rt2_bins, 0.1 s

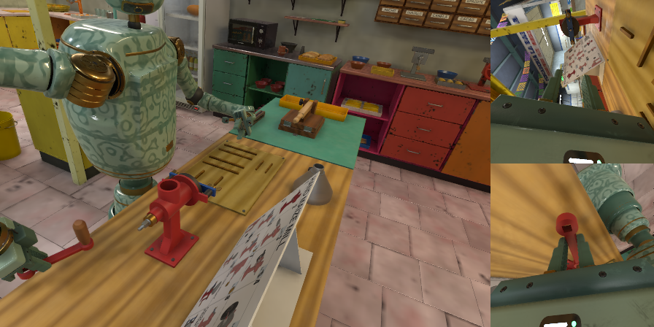R 70 -511 78, 11 45 -89, -78 60 20, 18. L 368 158 152, 1 -100 0, 39 0 -92, 34. Base. Camera 531 -853 622, -10 85 -51, 98 18 10

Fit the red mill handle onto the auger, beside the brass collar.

0 133 127 130 134 134 116 255 128 128 128 128 128 128 176 128 128 128
